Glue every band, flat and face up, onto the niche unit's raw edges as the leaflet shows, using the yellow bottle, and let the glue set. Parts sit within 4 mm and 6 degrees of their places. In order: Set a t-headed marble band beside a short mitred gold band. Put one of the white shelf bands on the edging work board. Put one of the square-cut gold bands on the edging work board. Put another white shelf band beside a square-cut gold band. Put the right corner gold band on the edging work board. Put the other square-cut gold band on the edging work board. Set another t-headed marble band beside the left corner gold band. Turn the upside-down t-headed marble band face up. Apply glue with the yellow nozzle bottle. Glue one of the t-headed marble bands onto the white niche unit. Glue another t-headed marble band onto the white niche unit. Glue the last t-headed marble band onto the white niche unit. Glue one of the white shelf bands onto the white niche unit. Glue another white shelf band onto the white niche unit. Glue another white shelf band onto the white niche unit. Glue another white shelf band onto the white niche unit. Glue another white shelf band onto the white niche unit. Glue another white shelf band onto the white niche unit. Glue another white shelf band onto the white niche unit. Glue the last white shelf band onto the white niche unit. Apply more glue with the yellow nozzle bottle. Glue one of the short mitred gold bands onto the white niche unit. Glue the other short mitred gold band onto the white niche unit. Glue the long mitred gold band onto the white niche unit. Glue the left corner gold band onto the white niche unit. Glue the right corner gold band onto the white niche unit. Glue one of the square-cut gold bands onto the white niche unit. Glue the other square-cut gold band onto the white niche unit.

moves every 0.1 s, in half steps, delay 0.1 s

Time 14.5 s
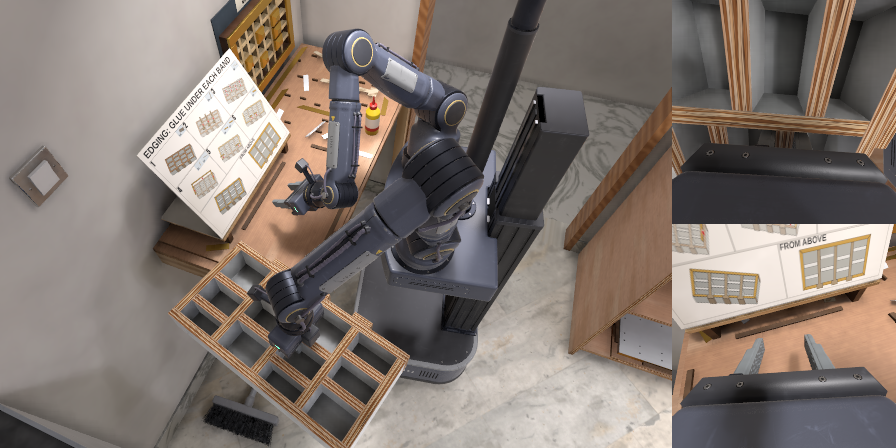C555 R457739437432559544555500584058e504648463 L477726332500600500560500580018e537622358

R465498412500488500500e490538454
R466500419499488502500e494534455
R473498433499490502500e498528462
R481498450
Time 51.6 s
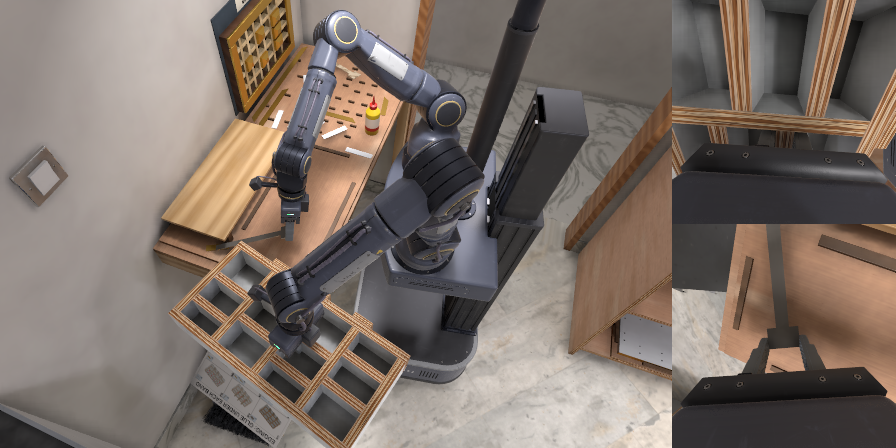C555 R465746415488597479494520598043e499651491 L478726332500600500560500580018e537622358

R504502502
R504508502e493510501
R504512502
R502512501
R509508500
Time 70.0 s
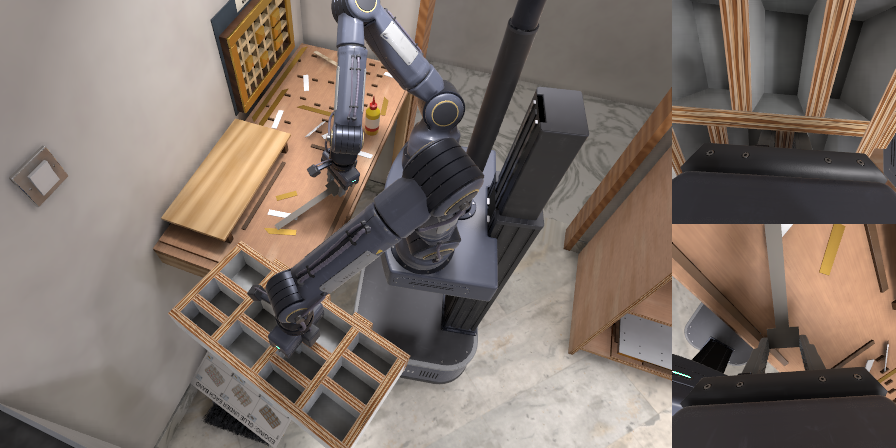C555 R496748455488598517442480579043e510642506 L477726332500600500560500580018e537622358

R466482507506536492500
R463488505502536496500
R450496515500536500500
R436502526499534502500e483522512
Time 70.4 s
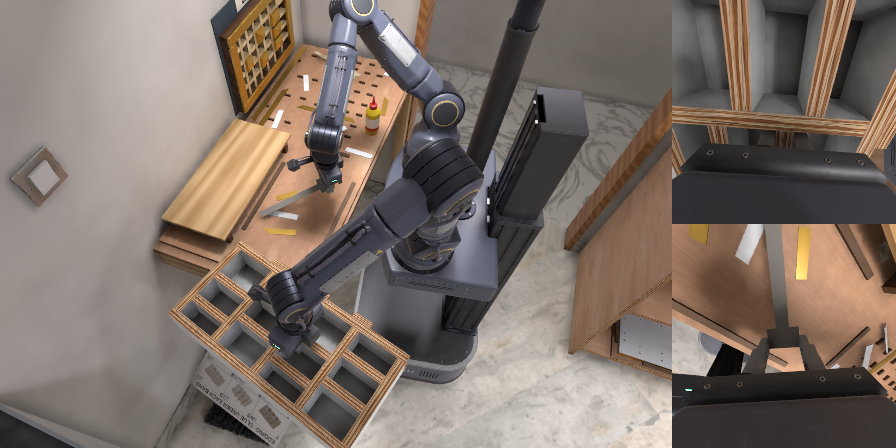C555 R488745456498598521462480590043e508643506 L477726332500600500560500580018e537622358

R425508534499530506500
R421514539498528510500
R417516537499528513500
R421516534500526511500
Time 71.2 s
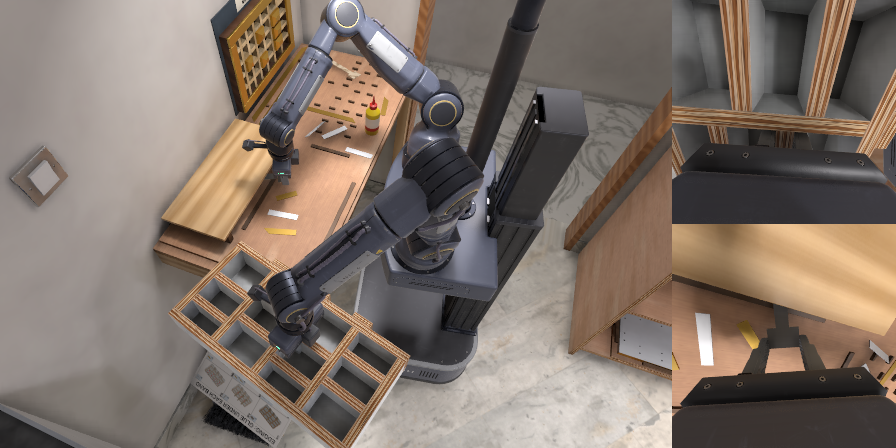C555 R458750468497598521500479598043e502652509 L477726332500600500560500580018e537622358

hold
hold
R504506502
R502514501
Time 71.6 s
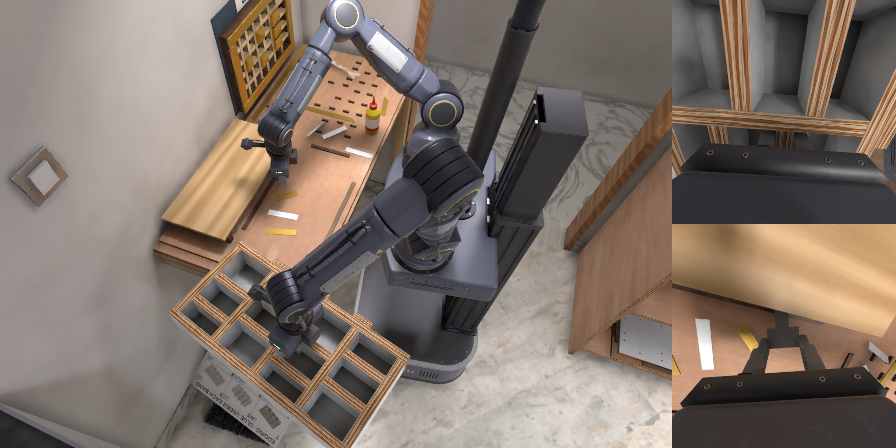C555 R457750469497598521501479598043e502652509 L478726332500600500560500580018e537622358

R502514501
R503510499
R499506487
R496504474
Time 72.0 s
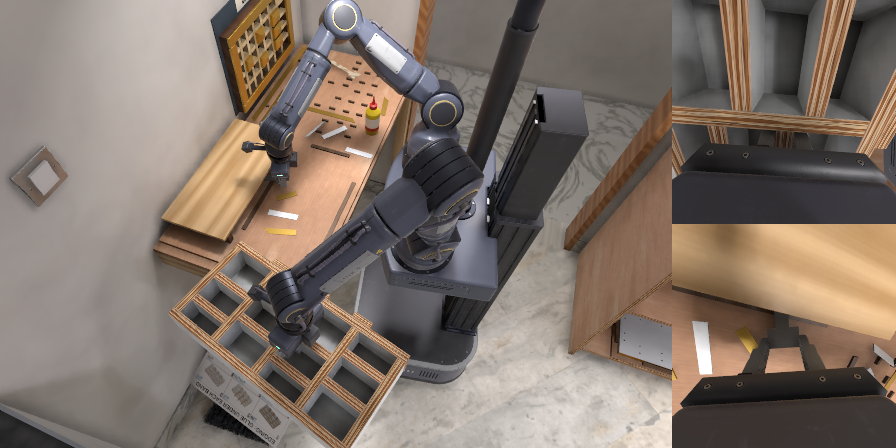C555 R457753468496598521501479598043e501653509 L477726332500600500560500580018e537622358

R491502465
R489500460
R488500457499500497500
R488500457
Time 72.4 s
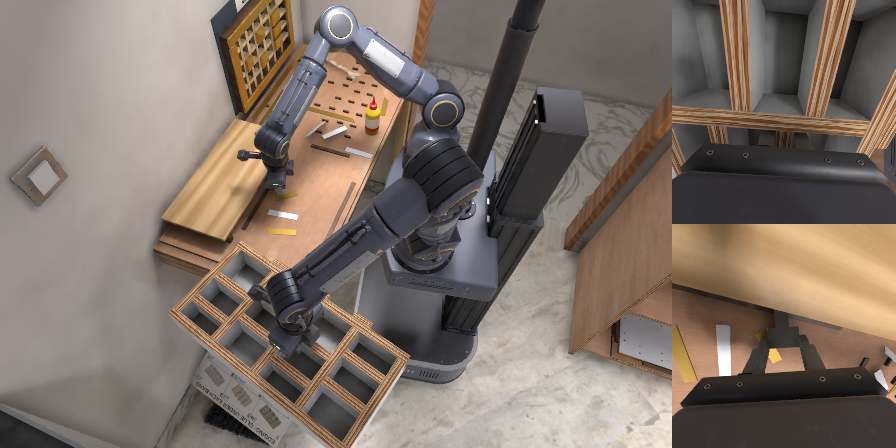C555 R455753460496598521501479598043e498655503 L477726332500600500560500580018e537622358

R489500460
R490500458
R490500458e482524468
R488500459
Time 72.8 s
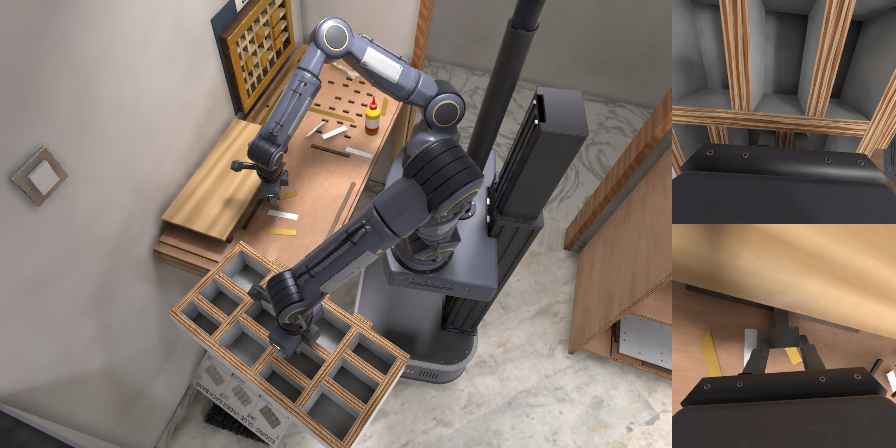C555 R451753450497598521501479598043e494659494 L477726332500600500560500580018e537622358

R487502466499496497500
R491500472499492497500
R498500466498496499500
R503500455500506500500
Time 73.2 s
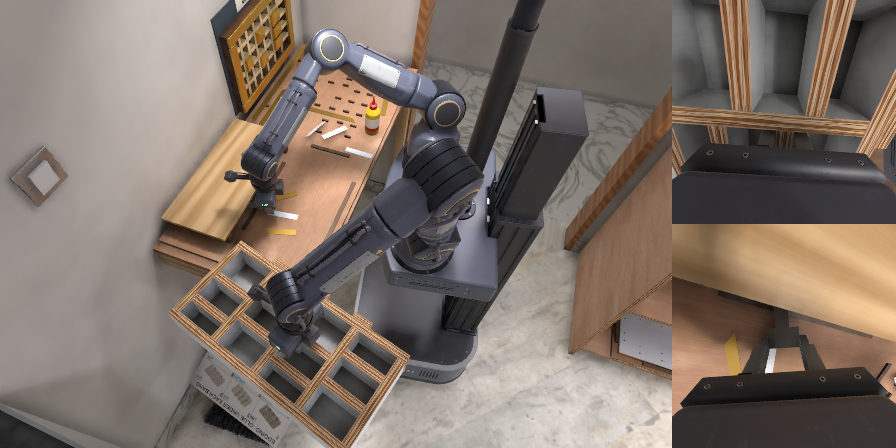C555 R449753443497598521498479598043e492662490 L477726332500600500560500580018e537622358

R508500442501518498500
R511498432499526497500
R513498423499530497500e494530436
R516498417499530497500
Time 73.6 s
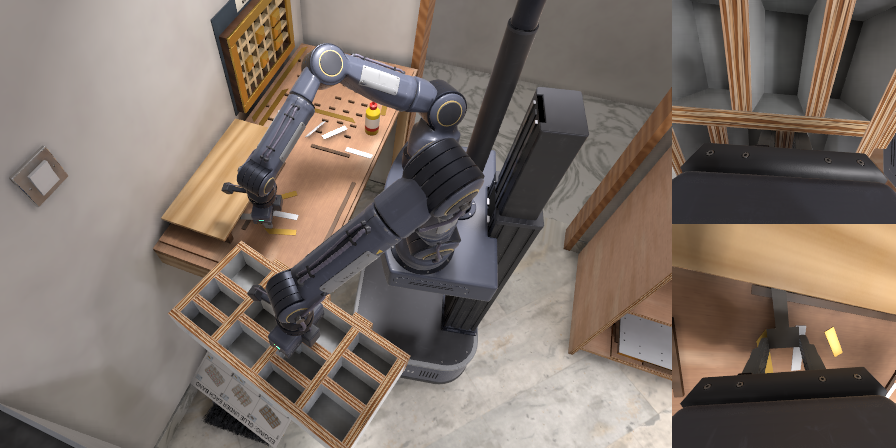C555 R450754430500598521512479597043e491664480 L477726332500600500560500580018e537622358

R523496429499524497500
R529494450498514495500
R539494478498502495500
R548494500498492495500
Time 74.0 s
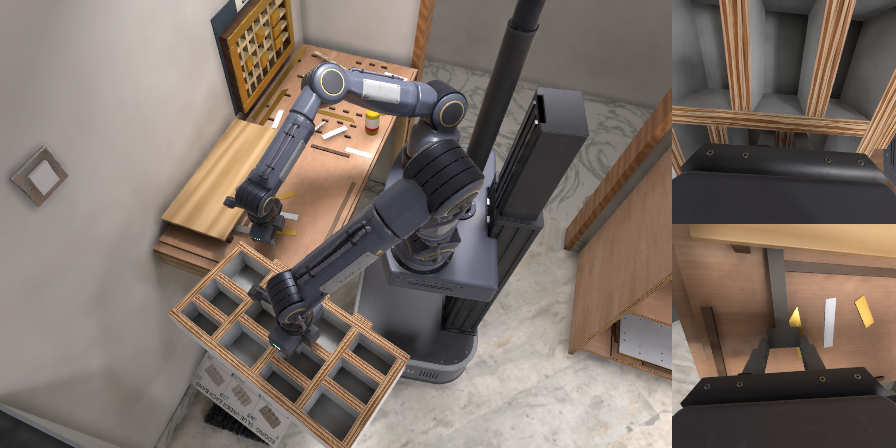C555 R455753417505598521525479594043e491668468 L477726332500600500560500580018e537622358

R552492517496482494500
R552492526498478495500
R550492529499478493500e501482536
R549492529499478493500
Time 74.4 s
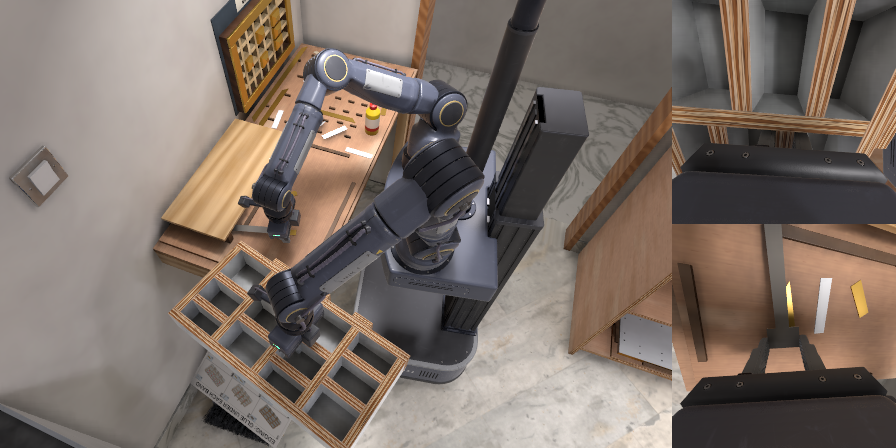C555 R466751421505598520511480597043e493662474 L477726332500600500560500580018e537622358

R548492526499480493500
R546494519501482494500
R544496505
R546498495500496496500
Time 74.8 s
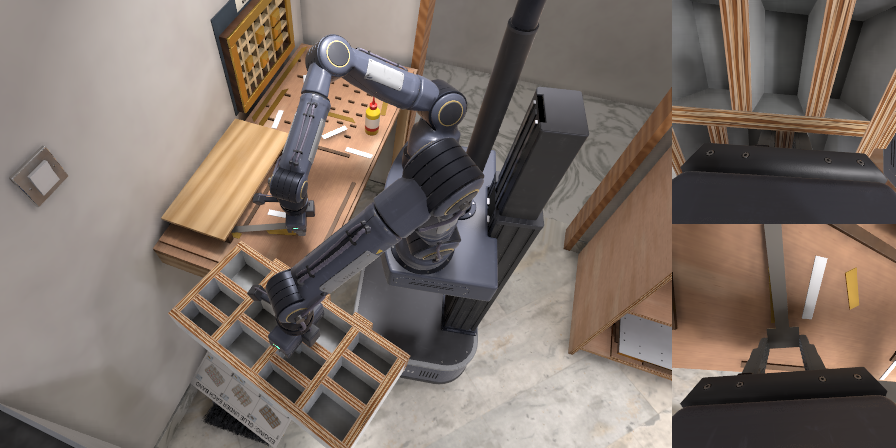C555 R475750424505598521499479598043e495658478 L478726332500600500560500580018e537622358

R547498499500494496500
R546500505499490497500
R544500505499490497500
R543500502499492497500e502498501
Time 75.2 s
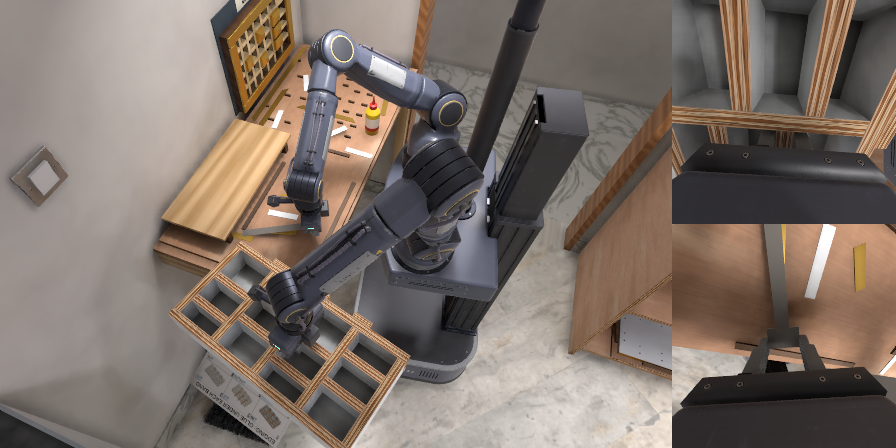C555 R483750424504598520494480598043e496655479 L477726332500600500560500580018e537622358

R532500517501484498500e501498513
R518500537501476498500
R509500548499470497500
R506500551501468498500
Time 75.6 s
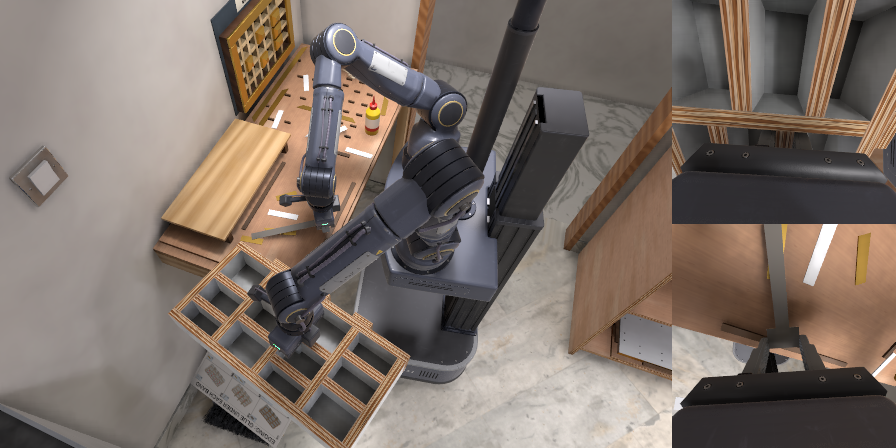C555 R488751428502598521481480596043e497653481 L477726332500600500560500580018e537622358

R505500546501468498500
R506500545501468498500
R508502541501468498500
R507502538501468498500
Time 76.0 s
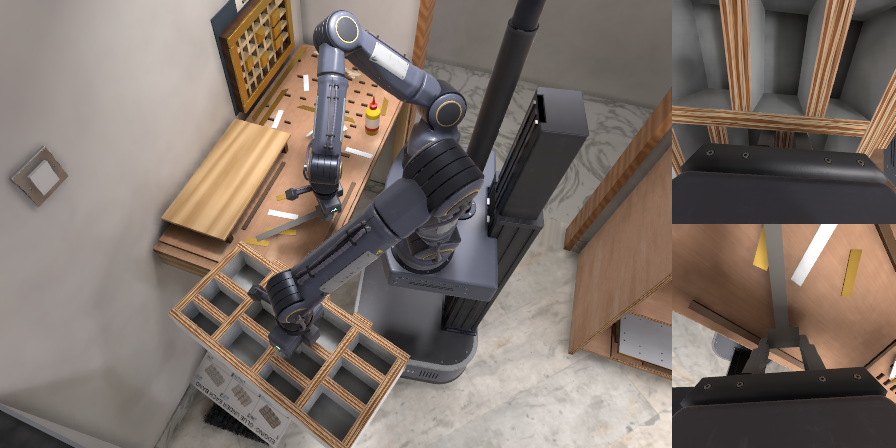C555 R488751437497598521459480589043e499651490 L477726332500600500560500580018e537622358

R509500535502470496500e502502529
R508500530501472498500e501502527
R512502521503476499500e500502515
R514500513503480499500e501500507
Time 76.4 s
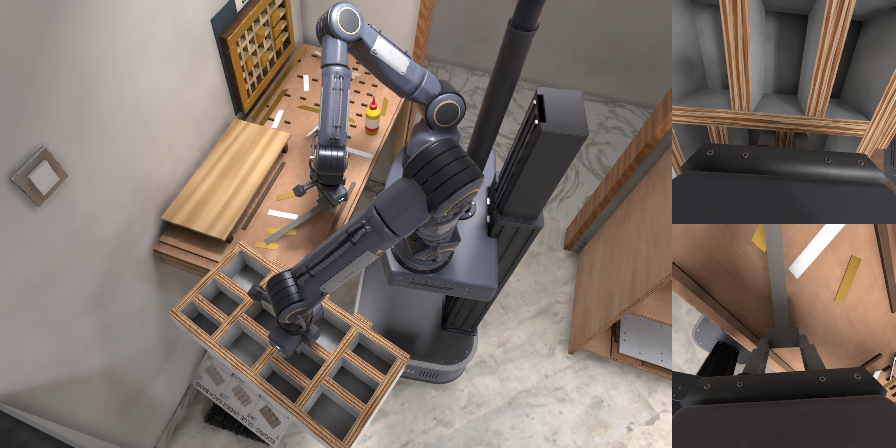C555 R490751444492598520440480577043e500649497 L477726332500600500560500580018e537622358

R510496507e503498503
R506490505
R504486502
R502484501
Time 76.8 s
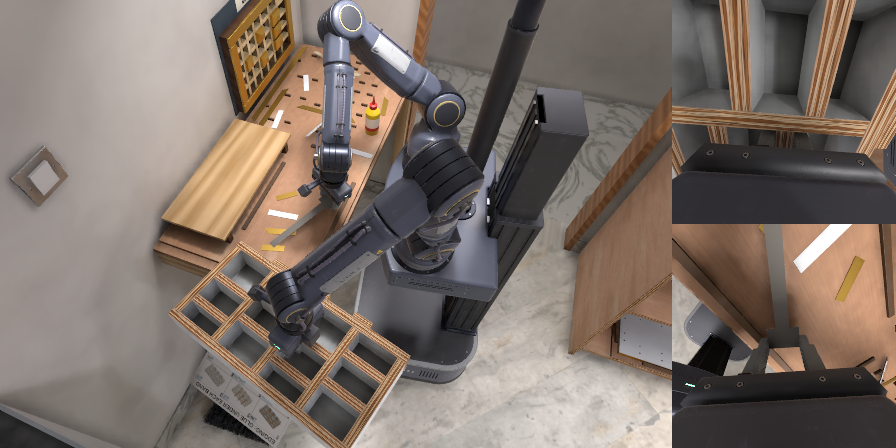C555 R491750445492598520436479574043e502648498 L477726332500600500560500580018e537622358

R502488501
hold
hold
hold
R503492503502514496500
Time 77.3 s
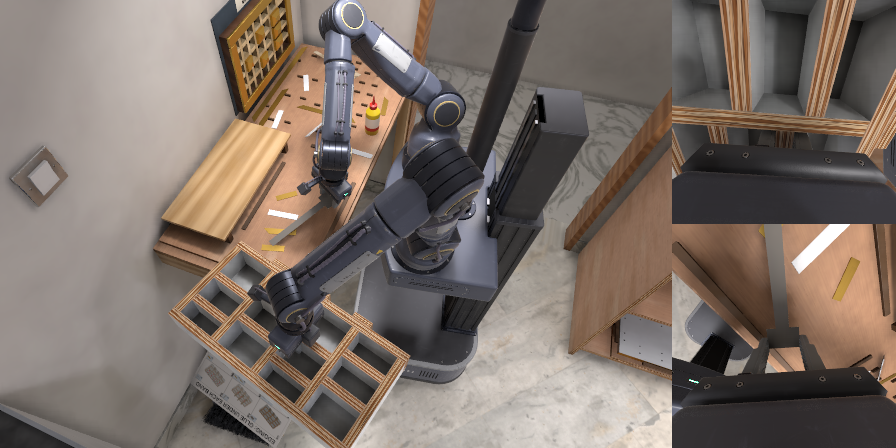C555 R491748445492598520436479574043e502648498 L477726332500600500560500580018e537622358

R505486504503528493500
R505484504506536492500
R505486504505536494500
R503490503502536496500
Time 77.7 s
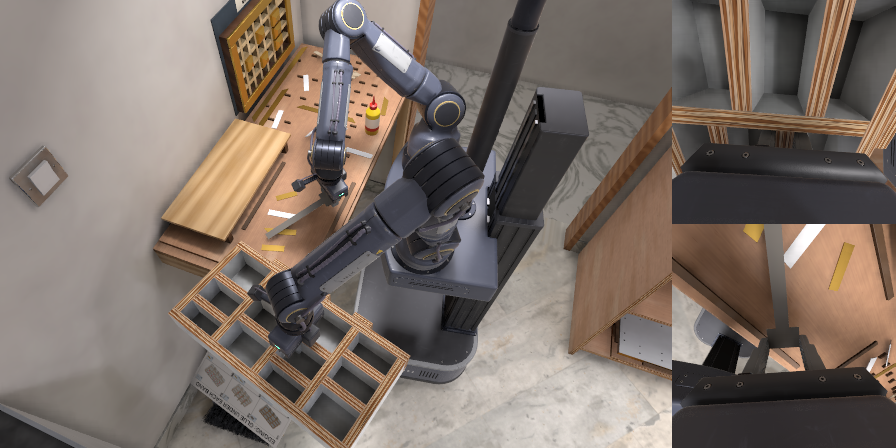C555 R491746445501597524451480585043e502648497 L477726332500600500560500580018e537622358

R500494500501536498500
R497496497500538500500e495506498
R494498495500538500500
R491498496500536500500
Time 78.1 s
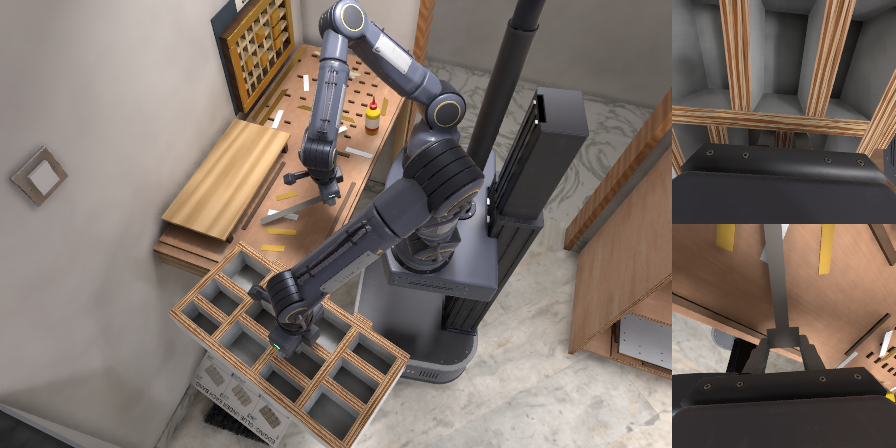C555 R491745445508597524472480594043e502648496 L477726332500600500560500580018e537622358

R487498494500536500500
R482500492499538502500
R477500492499536502500
R472500494499538502500
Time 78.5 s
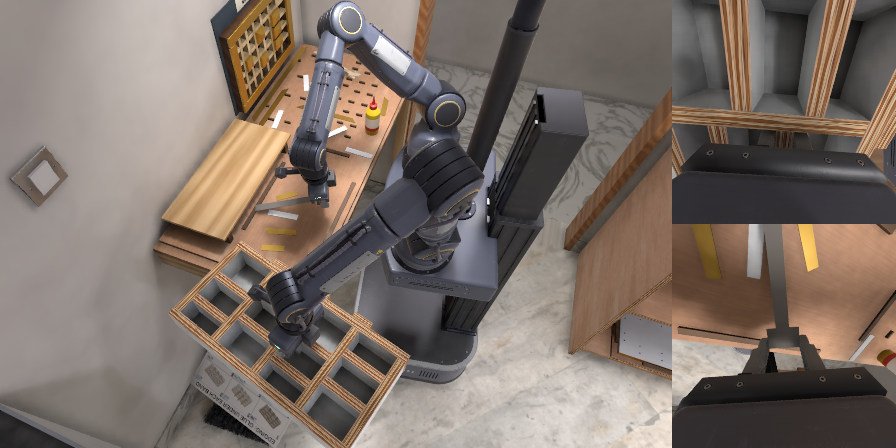C555 R488745443514597521498480598043e501649495 L477726332500600500560500580018e537622358

R468502492499536502500e487516494
R464504492500536504500e486518492
R462506492500536504500
R459504488500538504500
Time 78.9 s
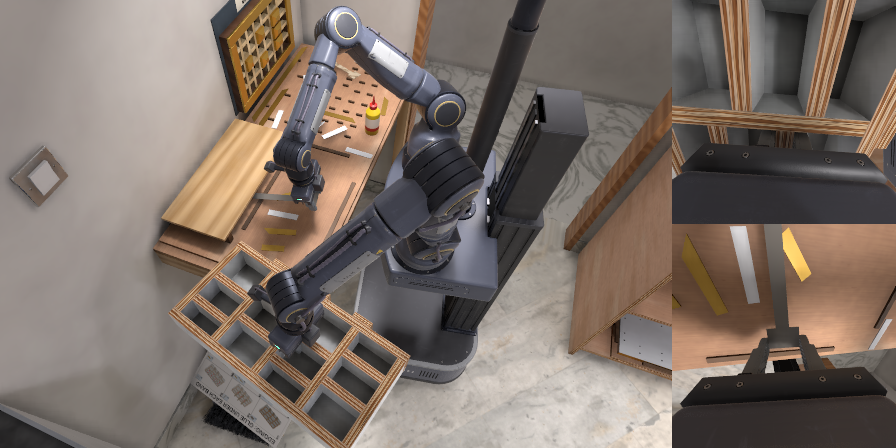C555 R481746441518597516525480595043e499651494 L477726332500600500560500580018e537622358

R458504486502536505500
R460504486502534505500
R462504487501532503500
R476502494499520502500
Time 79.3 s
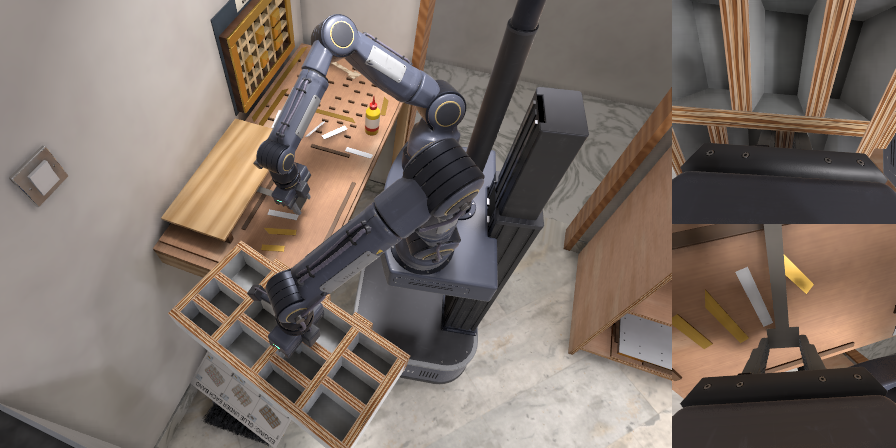C555 R470747438519597512552479583043e496655490 L477726332500600500560500580018e537622358

hold
hold
R504498502
hold
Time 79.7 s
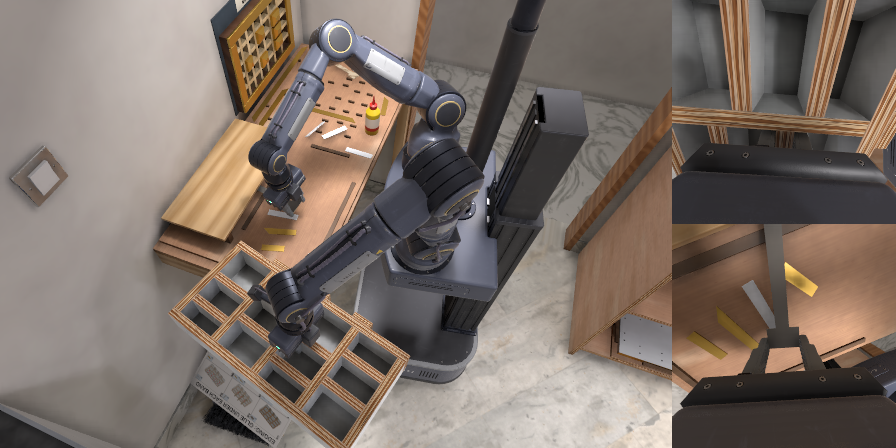C555 R468747437519598511557480580043e496655490 L478726332500600500560500580018e537622358

R502502501
R504510502
R504514502
R503512503
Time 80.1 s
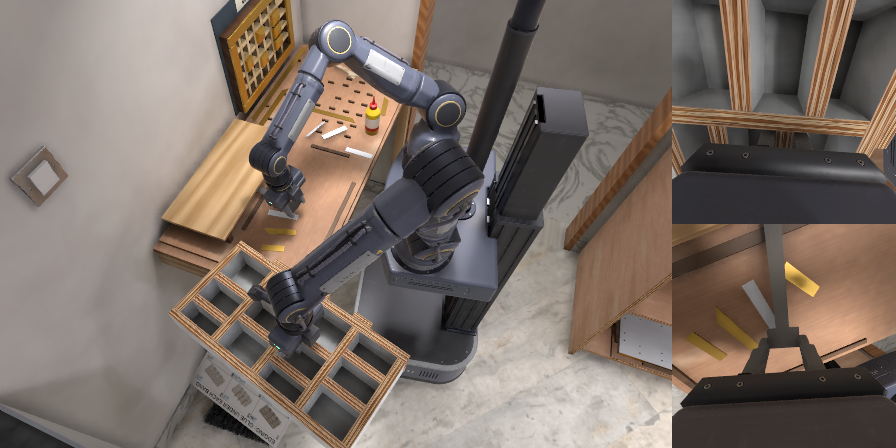C555 R468749437519597511557480580043e496656489 L477726332500600500560500580018e537622358

R500508496
R499504482
R496500470
R494498464
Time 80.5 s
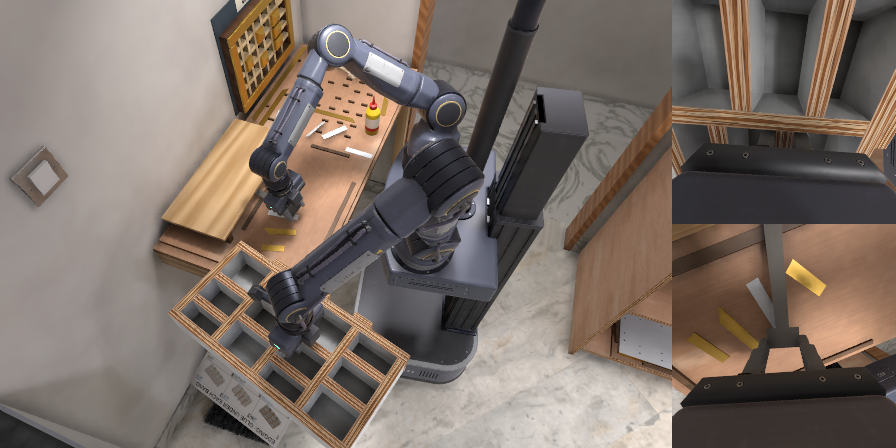C555 R467751433519598511557480580043e495657486 L477726332500600500560500580018e537622358

R493498462e486524472
R491500461
R493500462
R493500462499500497500
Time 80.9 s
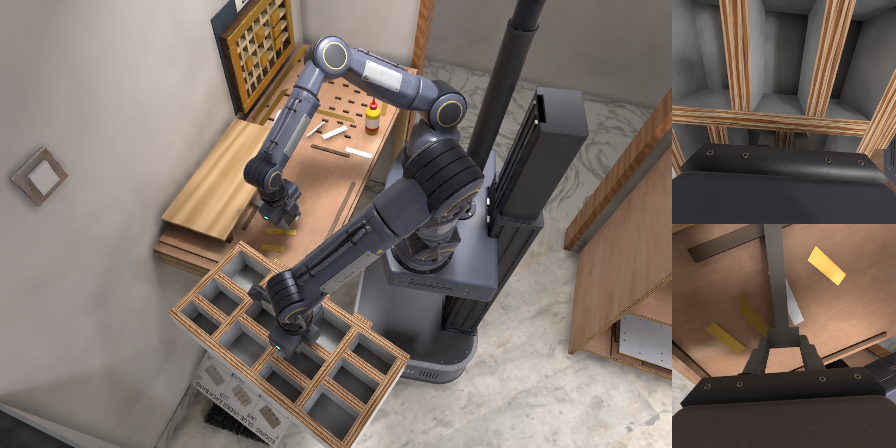C555 R465751426519598511557480580043e493660481 L477726332500600500560500580018e537622358

R493498462
R492498459
R493500462496500498500
R492500468
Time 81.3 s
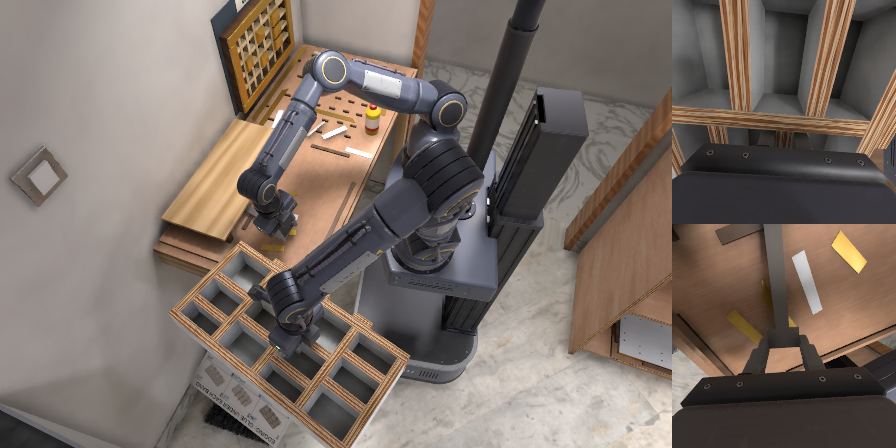C555 R463750417520597512557479579043e492664473 L477726332500600500560500580018e537622358

R499500488498494499500
R505502518500482500500
R509504544499474502500
R508504554499472502500
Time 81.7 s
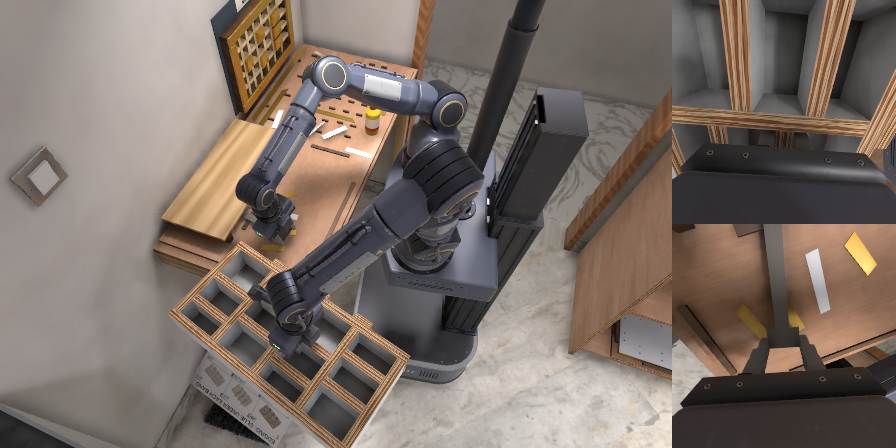C555 R463751418518598513548480585043e492664472 L477726332500600500560500580018e537622358

R506504555500472500500e497494540
R502504558501470498500
R500504557500472500500
R500502559500472500500
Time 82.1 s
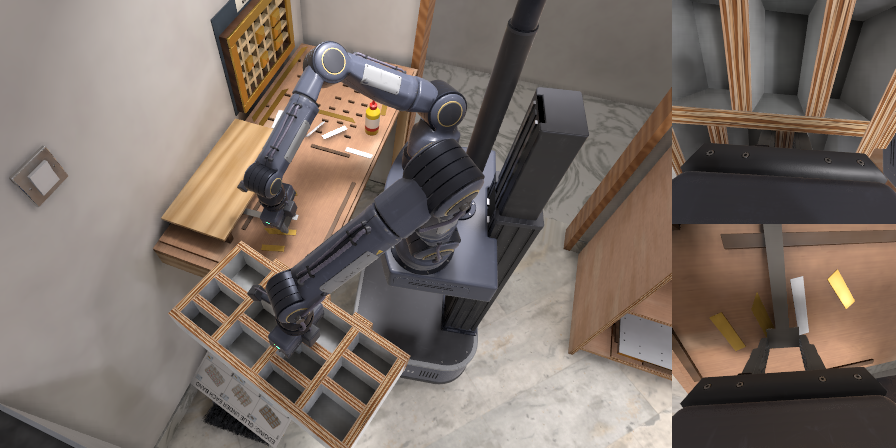C555 R463752430513598517530480593043e492662481 L477726332500600500560500580018e537622358

R501502547500478500500
R500500524
R508498506501498498500
R518498504
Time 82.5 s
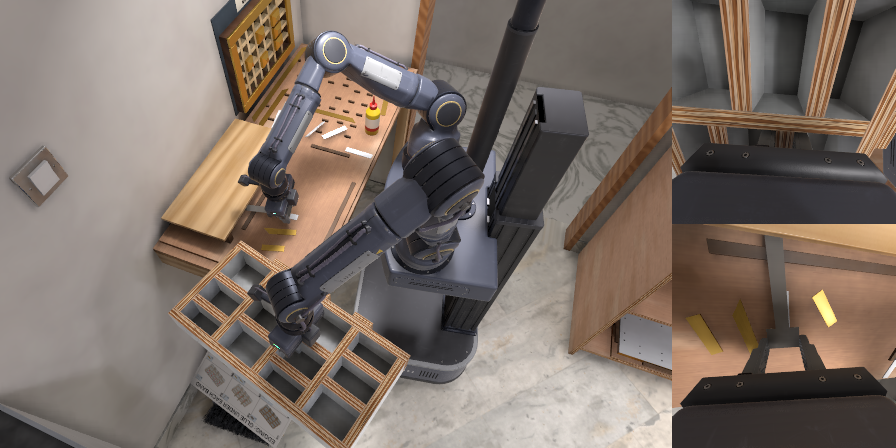C555 R463753436511598518520480596043e493660485 L477726332500600500560500580018e537622358

R530498502499500497500
R536496503
R537496497498500495500
R533496486
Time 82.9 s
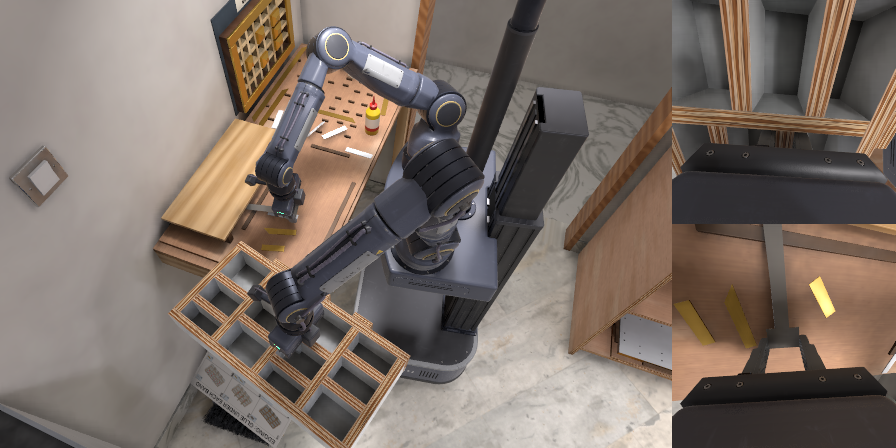C555 R469752436512598518520480596043e495657486 L478726332500600500560500580018e537622358

R529494480499500493500
R522494479e493508490
R517496486
hold
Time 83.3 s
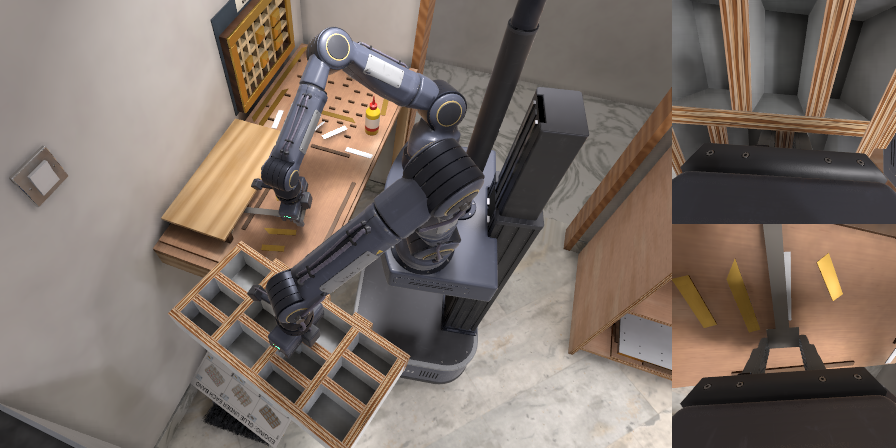C555 R473751432515597518519480596043e494657484 L477726332500600500560500580018e537622358

hold
hold
R497502521500490500500
R490504542500478500500
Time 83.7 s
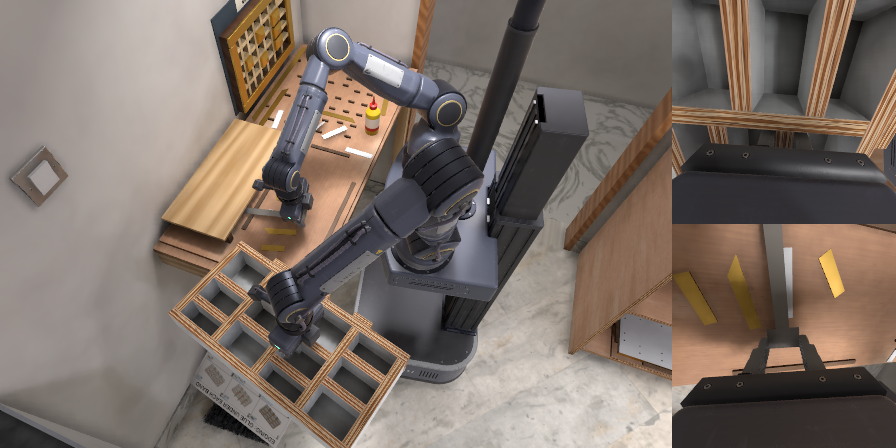C555 R473751432515597518519480596043e494657484 L477726332500600500560500580018e537622358

R485506553500472500500
R483506552500470500500
R481506551500470500500
R479504552500472500500
